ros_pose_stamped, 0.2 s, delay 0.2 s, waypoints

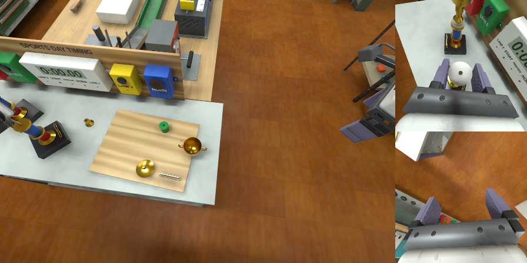R 441 -329 1294, 6 6 -100, 75 -66 1, 94. L 454 710 1115, 47 68 -56, 82 -57 0, 47. Base. Camera 220 6 1626, 42 4 -91, 10 -99 0
right_pose: {position: {x: 0.4405, y: -0.3294, z: 1.2945}, orientation: {x: -0.910, y: -0.411, z: -0.041, w: 0.015}}
right_gripper: {position: 0.0940}
left_pose: {position: {x: 0.4538, y: 0.7096, z: 1.1155}, orientation: {x: -0.783, y: -0.408, z: -0.416, w: 0.218}}
left_gripper: {position: 0.0467}
base: {forward: 0.0000, left: 0.0000, turn_left: 0.000}

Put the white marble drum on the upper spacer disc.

right_pose: {position: {x: 0.4412, y: -0.3285, z: 1.2946}, orientation: {x: -0.909, y: -0.414, z: -0.042, w: 0.014}}
left_pose: {position: {x: 0.4538, y: 0.7096, z: 1.1075}, orientation: {x: -0.783, y: -0.408, z: -0.416, w: 0.218}}
left_gripper: {position: 0.0371}
base: {forward: 0.0000, left: 0.0004, turn_left: 0.000}
